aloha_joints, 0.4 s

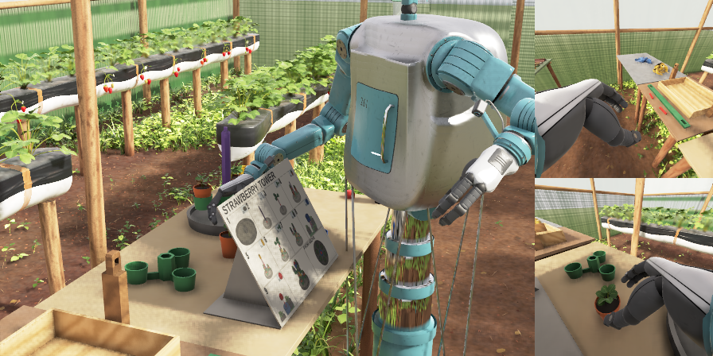R joints -12 37 -14 105 25 -27 61, 410 -251 835, 25 59 -77, 92 -39 0, 71, tips 15 4 125, 21 90 125, 4 90 125. L joints -49 35 74 130 75 -61 48, 280 522 1111, 49 -41 -76, -65 -76 0, 53, tips 15 -13 124, 21 -81 125, 4 -81 125. Torso joints 395. Base. Camera 967 1467 1520, -34 -89 -30, -93 36 0
[-0.856, 0.611, 1.284, 2.261, 1.314, -1.067, 0.841, 0.55, 0.015, -0.013, 0.124, 0.021, -0.081, 0.125, 0.004, -0.081, 0.125, -0.209, 0.648, -0.248, 1.834, 0.433, -0.463, 1.066, 0.74, 0.015, 0.004, 0.125, 0.021, 0.090, 0.125, 0.004, 0.090, 0.125, 0.395, 0.000, 0.000, 0.000]

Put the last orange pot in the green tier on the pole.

[-0.856, 0.611, 1.284, 2.261, 1.314, -1.067, 0.842, 0.56, 0.015, -0.013, 0.124, 0.021, -0.081, 0.125, 0.004, -0.081, 0.125, -0.140, 0.546, -0.307, 1.707, 0.382, -0.422, 1.028, 0.74, 0.015, 0.003, 0.125, 0.021, 0.090, 0.125, 0.004, 0.090, 0.125, 0.395, 0.000, 0.000, 0.000]
